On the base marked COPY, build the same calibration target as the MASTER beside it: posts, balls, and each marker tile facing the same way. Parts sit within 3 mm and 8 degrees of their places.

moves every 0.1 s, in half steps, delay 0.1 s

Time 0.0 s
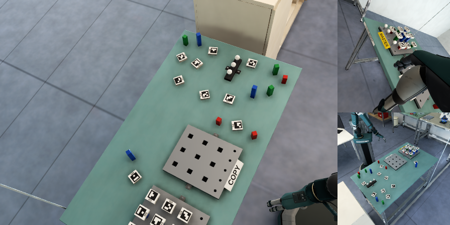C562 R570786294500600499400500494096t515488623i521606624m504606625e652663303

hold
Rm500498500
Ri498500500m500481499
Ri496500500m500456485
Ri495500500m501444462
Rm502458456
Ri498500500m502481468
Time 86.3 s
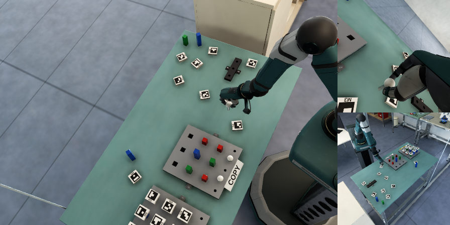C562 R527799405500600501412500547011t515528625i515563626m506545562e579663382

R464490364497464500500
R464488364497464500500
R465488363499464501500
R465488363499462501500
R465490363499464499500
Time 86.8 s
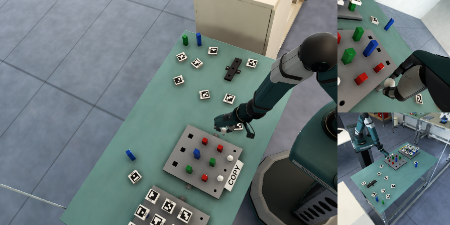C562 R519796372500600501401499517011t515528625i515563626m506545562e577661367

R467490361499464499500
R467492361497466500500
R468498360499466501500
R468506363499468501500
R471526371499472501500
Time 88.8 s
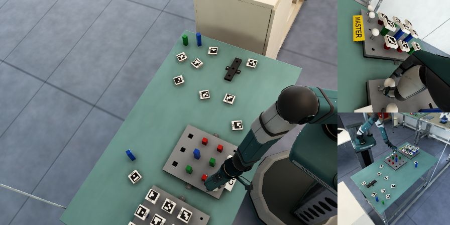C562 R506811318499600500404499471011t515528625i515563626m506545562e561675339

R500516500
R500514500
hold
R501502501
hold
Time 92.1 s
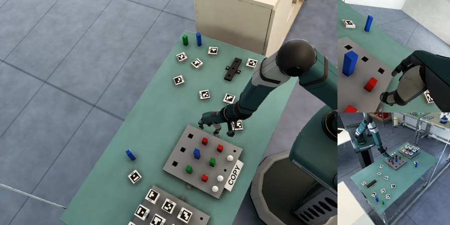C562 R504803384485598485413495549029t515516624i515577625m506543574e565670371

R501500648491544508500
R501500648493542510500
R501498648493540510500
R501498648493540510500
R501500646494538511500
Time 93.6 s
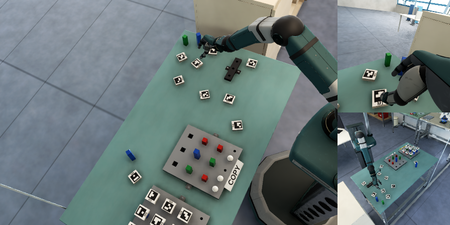C562 R500802492447585497491497600029t515516624i515577625m506543574e572695416

R500500636497524514500
R501500615499520513500
R503500591499516510500
R503498551
R503500520
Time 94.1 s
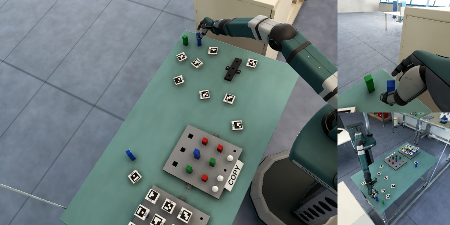C562 R499802520439579504508501600029t515516624i515577625m506543574e574715426

hold
R501500501
hold
hold
R500510500501500501500t500505500i500495500
R499520501
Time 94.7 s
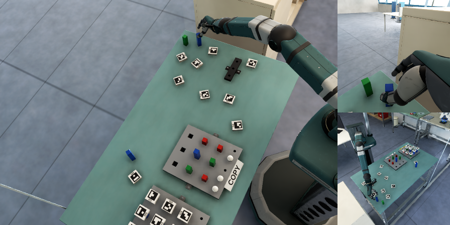C562 R500802521439579505509500600029t515516624i515577625m506543574e575717427

R499528501501500501500i500495500
R500528500t500504500i500495500
R500522500t500504500i500495500
R500512500t500504500i500495500
R500508500t500504500i500495500
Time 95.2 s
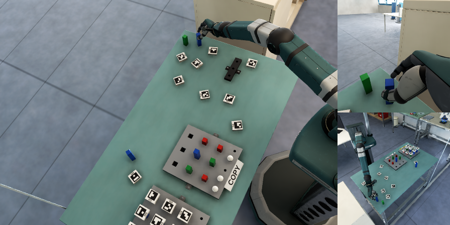C562 R499807522439579506509499600019t515522624i515570626m506543574e574722427

Rt500504500i500494500
Rt500505500i500494500
Rt500505500i500494500
Rt500505500i500494500
Rt500503499i500496499
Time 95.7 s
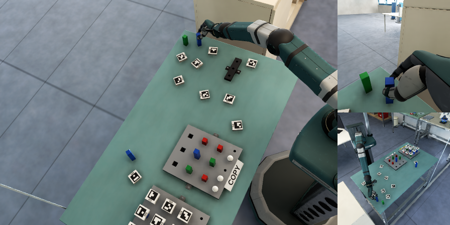C562 R499808522438579506509499600010t515528625i515563626m506543574e574723427

Rt501506498i501493497m500500498
Rt501509497i502491496m500500497
Rm500500497
Rt500510498i501492498m500500497
Rt501510498m500500497
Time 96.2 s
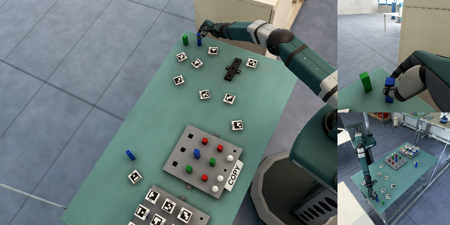C562 R499808522439579506509500600008t515529624i516560625m506543571e574723427

Rm500500497
R497490486m500500497
R492478460500496500500
R485470428500492500500i502491497m500500497
R479474397500490500500
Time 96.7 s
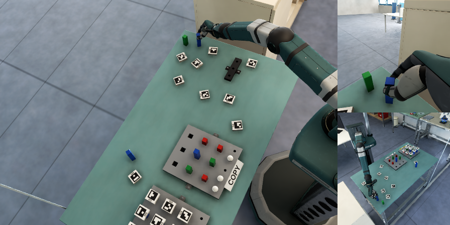C562 R499807518438579505508500600007t515530624i515561625m506544567e574719426

R475482381497488500500m500500497
R472488375497486500500
R469492373499484499500
R471496371499484499500m500501499
R469498370497484500500
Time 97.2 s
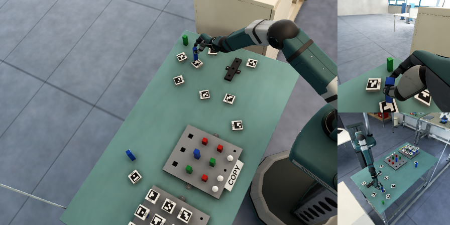C562 R493802489438578498496500600007t515530624i516561625m506544564e570699416

R468500371497482500500
R468500371499482499500
R468500371499480499500
R468498371497480500500
R469498370497480500500
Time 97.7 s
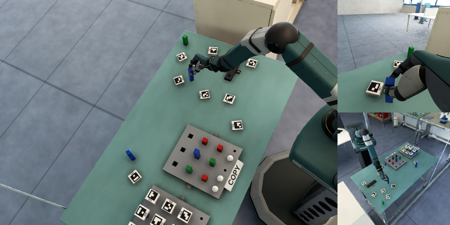C562 R486802457439579488481501598008t515530624i516561625m506545563e565690404

R469500370497480500500
R468498371497478500500
R468498371499478499500
R468498371500478500500
R469500370499476501500
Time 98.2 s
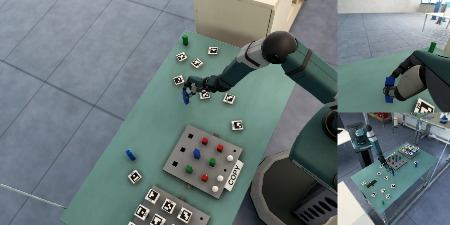C562 R479801425443578476463502593008t515530624i516561625m506545563e560685391

R469498370497476500500
R468496371499476499500
R469498370499476499500
R469498370497476500500
R471498371497476500500
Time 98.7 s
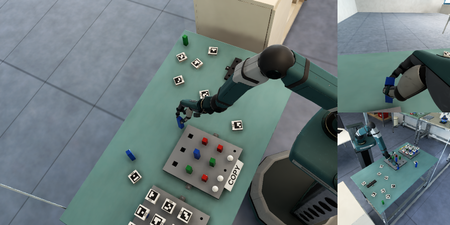C562 R472801392450579464445503583008t515530624i516561625m506545563e555683377

R471498371499476499500
R471498371499476499500
R472498384499480501500
R478498404499484501500
R486498438500488500500
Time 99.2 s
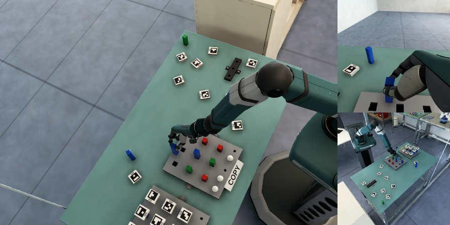C562 R465801360458578454429504571008t515530624i516561625m506545563e552684363

R494498469
hold
hold
hold
hold
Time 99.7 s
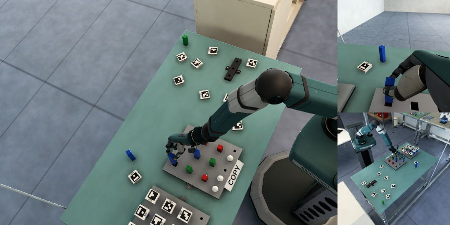C562 R463801352461578452426504567008t515530624i516561625m506545563e551685359

R503504497497502500500
R504508496496502501500
R504510496497502500500
R501508499
R500506500
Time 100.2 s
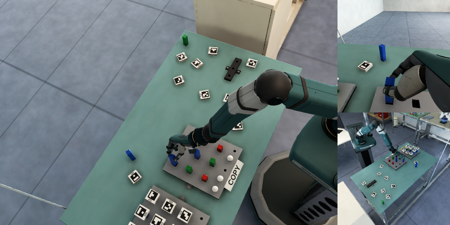C562 R463802351460577451426505568008t515530624i516561625m506545563e551685359

R500508500
R500510500
R500512500
R500514497504496501500
R500512494508492500500
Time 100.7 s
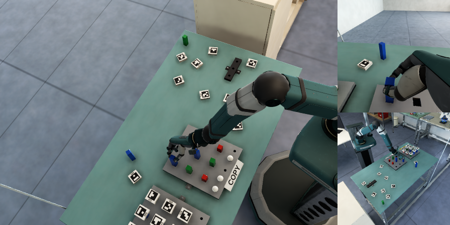C562 R463805351460577451426505568008t515530624i516560625m506545563e550687359

hold
R501502499503498500500
hold
hold
Rt501507498i500494498
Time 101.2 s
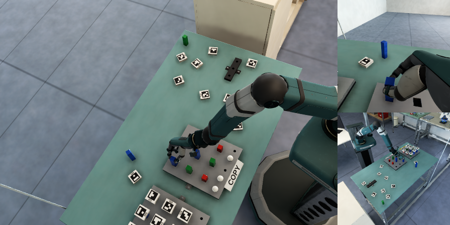C562 R463807350462579452424503565008t516529624i516561625m506545563e549689358

Rt500503500i500498500
Rt500499500i500501500
Rt500497500i500503500
Rt500495500i500505500
Rt500485500i500516500m500500502
Rt500489500i500514500m500499507
R500498500m500499509
Ri499503500
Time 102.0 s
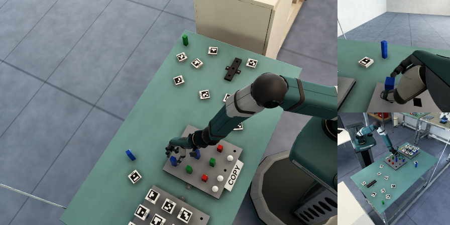C562 R463807350462579452424503565027t516517625i516574625m506544566e549689358

Rm500500505
R500500500t500501500
Rt500501500
R500496500
R500472500
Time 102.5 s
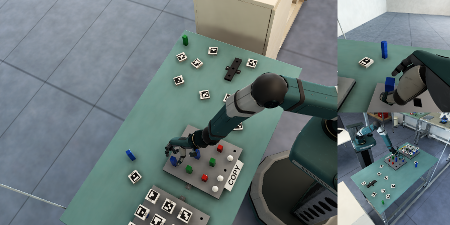C562 R463806350462579452424503565029t516516625i515578625m506543574e549689358

R503452506
R515460533504502499500
R528486565507506499500
R538500592510510496500
R546504609511512494500
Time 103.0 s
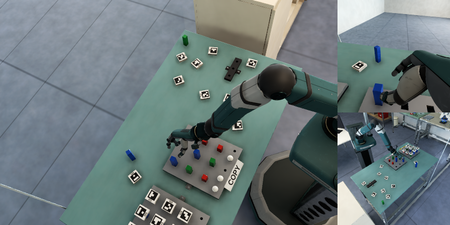C562 R467800359461581456426501567029t516516625i515577625m506543574e553682361

R552504618513512493500
R552504620513512493500
R549504620511514492500
R551504622510514493500
R552504623510514493500
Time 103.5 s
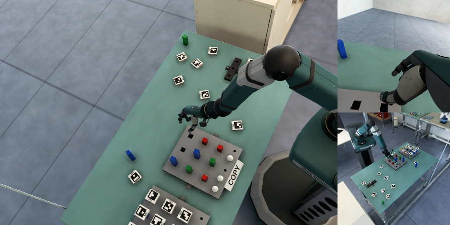C562 R480801389462587469434498575029t516516625i515577625m506543574e558679374

R552504623511514492500
R552504623510514490500
R552504623510514490500
R552504623509514489500
R552504623507514490500
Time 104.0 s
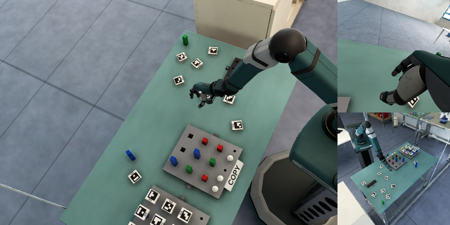C562 R493802420466592481443496582029t516516625i515577625m506543574e564678388

R552504623507512490500
R553504622509512489500
R552502623507512490500
R552502623507512490500
R552504623506510489500
